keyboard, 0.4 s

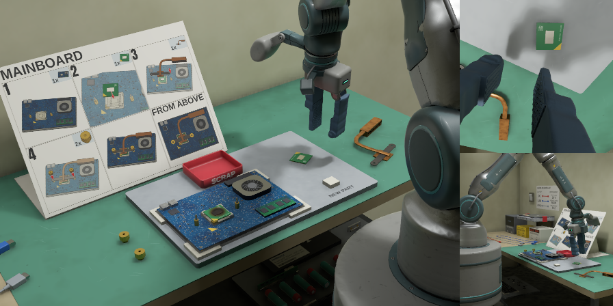R 149 625 1213, -1 99 14, -72 -11 69, 38. Camera 710, -3 49 87, 100 5 0

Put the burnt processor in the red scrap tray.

> a74 s71 i2 e4 l1 z4
